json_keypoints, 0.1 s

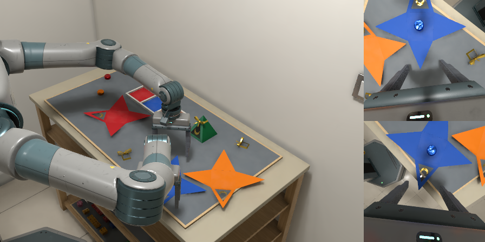R 486 -298 51, 3 5 -100, 85 -53 -1, 106. L 624 -88 51, -2 -6 -100, -85 52 -2, 106. Base. Camera 148 -1164 1115, 34 71 -61, 91 -42 2
{"right": {"points": [482.8, -304.1, 170.6, 432.3, -264.3, 51.3, 539.5, -330.9, 50.4]}, "left": {"points": [625.7, -80.8, 171.2, 570.2, -55.4, 50.2, 677.4, -121.4, 52.7]}, "base": [0.0, 0.0, 0.000]}

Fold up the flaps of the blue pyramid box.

{"right": {"points": [527.9, -314.9, 184.0, 456.9, -287.4, 65.4, 601.7, -317.7, 63.9]}, "left": {"points": [581.3, -69.8, 184.7, 508.7, -67.8, 63.9, 653.6, -97.4, 66.9]}, "base": [0.0, 0.2, 0.000]}
